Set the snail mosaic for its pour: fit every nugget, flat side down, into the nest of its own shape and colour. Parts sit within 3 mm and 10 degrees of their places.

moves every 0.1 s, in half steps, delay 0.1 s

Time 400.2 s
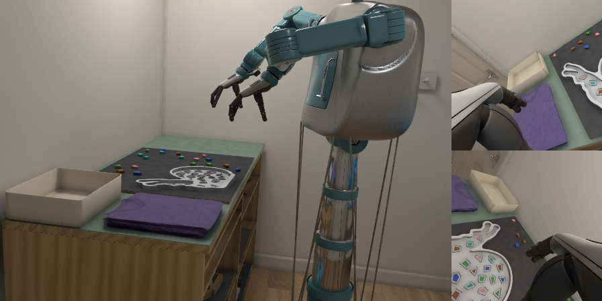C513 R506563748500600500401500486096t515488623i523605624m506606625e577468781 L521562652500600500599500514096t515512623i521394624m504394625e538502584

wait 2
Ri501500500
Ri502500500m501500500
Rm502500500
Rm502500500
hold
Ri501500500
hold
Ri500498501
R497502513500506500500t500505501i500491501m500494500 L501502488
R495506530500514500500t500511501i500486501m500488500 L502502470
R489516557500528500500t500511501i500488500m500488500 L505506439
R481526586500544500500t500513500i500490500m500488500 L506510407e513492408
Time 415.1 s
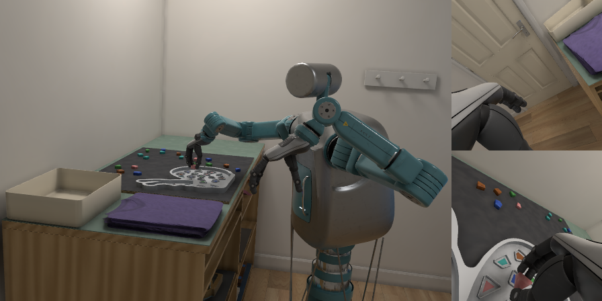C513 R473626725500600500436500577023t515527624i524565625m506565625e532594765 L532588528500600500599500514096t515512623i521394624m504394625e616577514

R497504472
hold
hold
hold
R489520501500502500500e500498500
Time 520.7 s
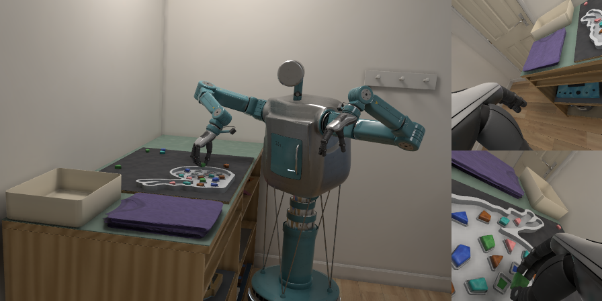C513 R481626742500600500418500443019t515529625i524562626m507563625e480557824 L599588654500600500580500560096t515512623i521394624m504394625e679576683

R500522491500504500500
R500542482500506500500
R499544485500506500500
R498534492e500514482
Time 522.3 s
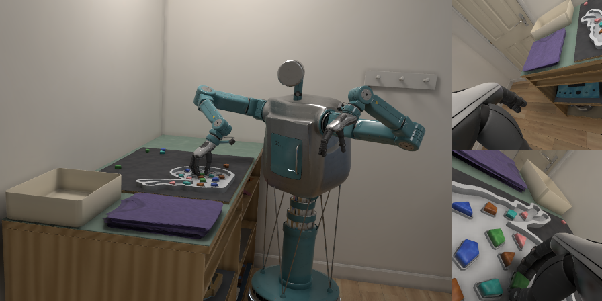C513 R481637739499600500416499446022t516526625i524564626m507563624e480563818 L599588654500600500580500560096t515512623i521394624m504394625e679576683

Rt500497500i500504500m500505501
Ri500503500m500506502
Rt500499500m500506502
Rm501507503
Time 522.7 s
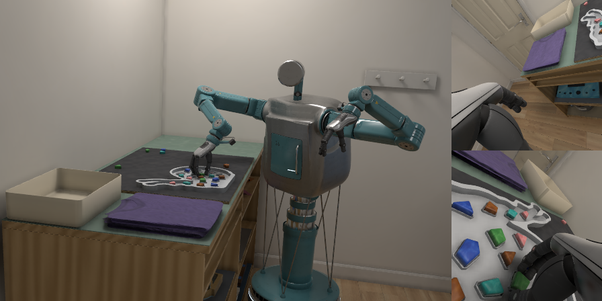C513 R481637739499600500416499446027t516524625i524567626m506564623e480563818 L599588654500600500580500560096t515512623i521394624m504394625e679576683

R500500500t500499500i500503500m501509503
R498482501m501511503
R497460504501500497500m500507502
R492454520499502498500i500502500m499500500
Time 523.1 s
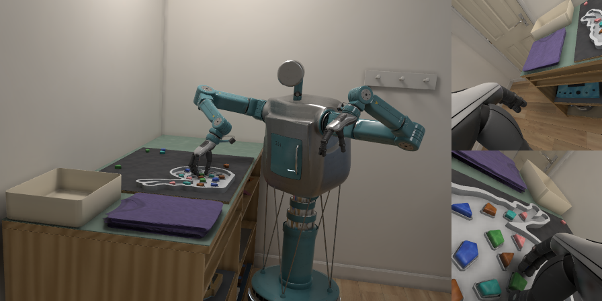C513 R481634739500600500416500446033t515523625i524570626m507573626e480562818 L599588654500600500580500560096t515512623i521394624m504394625e679576683

R483464542500504500500i500501500
R469470576500508500500m500497499e498482584
R460474606500510500500e502488609
R456480619502512499500e511500627
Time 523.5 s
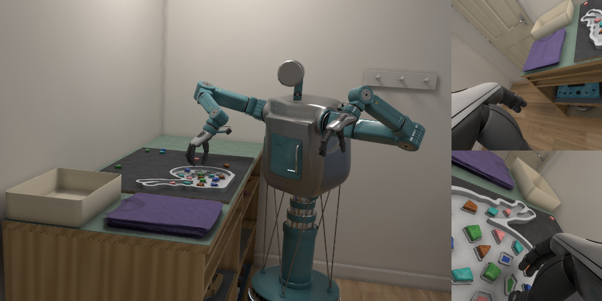C513 R476626751500600499414500450034t515523625i524571626m506572626e479558830 L599588654500600500580500560096t515512623i521394624m504394625e679576683

R453488623502512499500e521514629
R453494623502512499500e531524626
R453496623502512499500e542534620
R453496623500512500500e553542617
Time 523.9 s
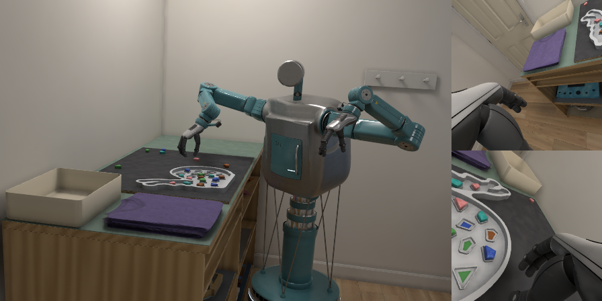C513 R465624778501600500410500457033t515523625i524571626m507571625e483560858 L599588654500600500580500560096t515512623i521394624m504394625e679576683

R453498623500512500500e561552606
R450498622502514499500e565554595
R450500622502514499500
R453502623501512502500
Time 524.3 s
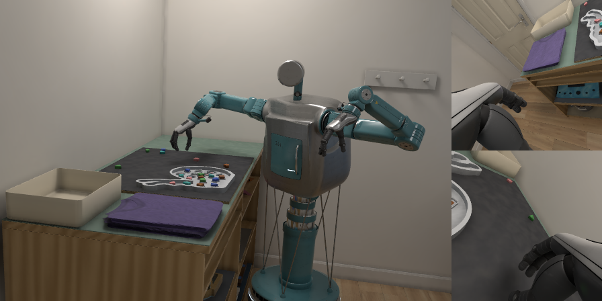C513 R454623804501600499406501466033t515523625i524571626m507571625e495571882 L599588654500600500580500560096t515512623i521394624m504394625e679576683

R453504623501512502500
R453504623502512499500e558548538
R452506621502514499500e551544530
R452508621501514502500e541538519
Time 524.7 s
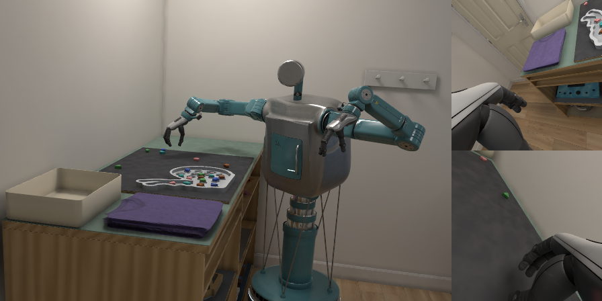C513 R444624831501600499403501475033t515523625i524571626m507571625e510583895 L599588654500600500580500560096t515512623i521394624m504394625e679576683

R452510621501512502500
R454510620503512501500
R456510612503512501500
R467508584500508500500e508508503
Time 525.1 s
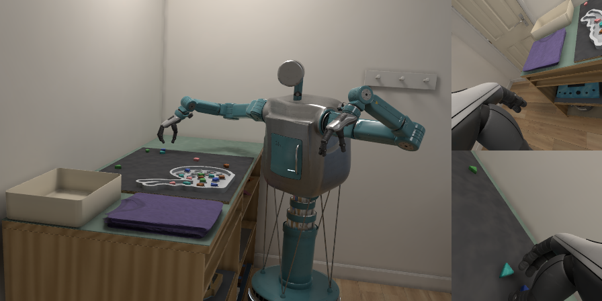C513 R433626857501600500401501484033t515523625i524571626m507571625e518589898 L599588654500600500580500560096t515512623i521394624m504394625e679576683

R480504553500506500500
R490502525
hold
R500500500
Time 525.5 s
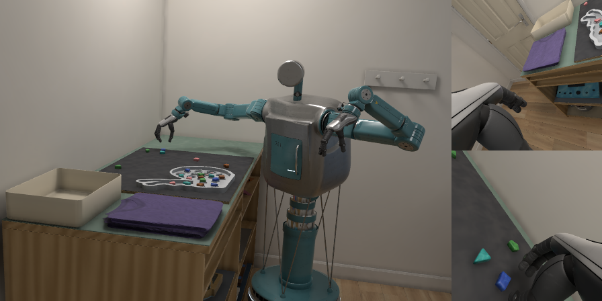C513 R429627867501600499401501488033t515523625i524571626m507571625e518590899 L599588654500600500580500560096t515512623i521394624m504394625e679577683

hold
R499502498
R495518489501500502500
R489534479501498502500
R490544480
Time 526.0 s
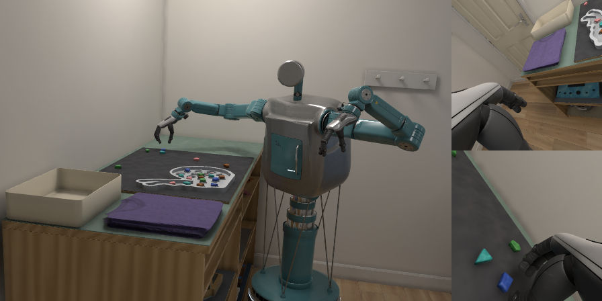C513 R428630865500600500401500487033t515523625i524571626m507571625e518589899 L599588654500600500580500560096t515512623i521394624m504394625e679577683

R495546489t500504500i500496500m500497500
R498534496t500506500i500494500m500495500
R500518500t500506500i500494500m500495500
R500508500t500505500i500494500m500495500
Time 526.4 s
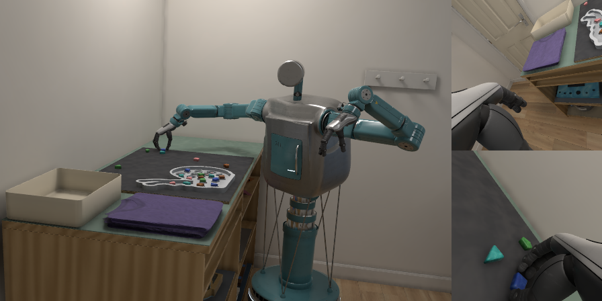C513 R427638863500600500401500487025t516527625i524567626m507568625e517588898 L599588654500600500580500560096t515512623i521394624m504394625e679577683

Rt500502499i499498499m500499499
Rt500505498i499497499m500499499
hold
R500498500t500506499m500498500
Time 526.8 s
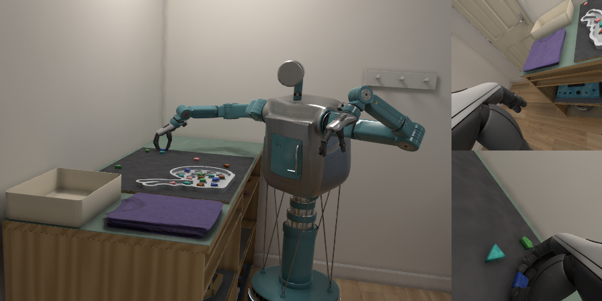C513 R427638863500600500401500487021t515529624i524565625m507566625e517588898 L599588654500600500580500560096t515512623i521394624m504394625e679577683

R500482500t500505499
R501466497500498500500i500497499
R505456479500490500500t501504499e496502497
R511454456500478500500e494500496
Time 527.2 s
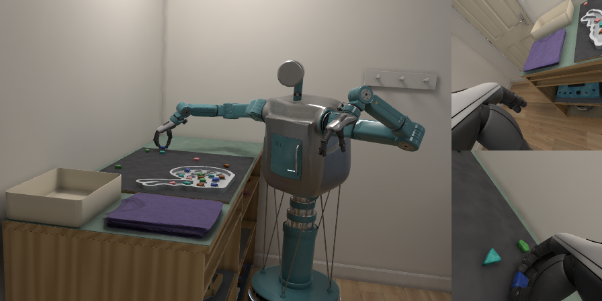C513 R427633863500600500401500485021t515529624i524565625m507566625e517588898 L599588654500600500580500560096t515512623i521394624m504394625e679577683

R522456424500462500500e488494495
R531460394500448500500e479486490
R535472381500440500500e470478486
R535484376500438500500e463472481
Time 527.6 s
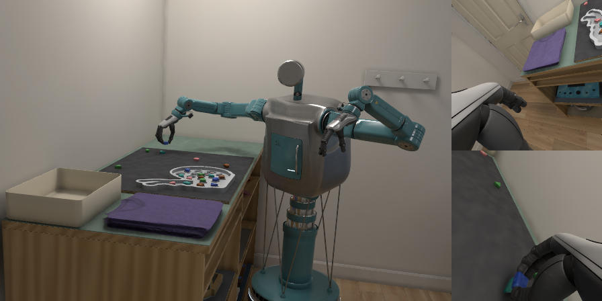C513 R433624844499600500410500456021t515529624i524565625m507565625e514587897 L599588654500600500580500560096t515512623i521394624m504394625e679576683

R537494375500438500500
R537494375499436498500
R536496378499438498500
R535498376499438498500
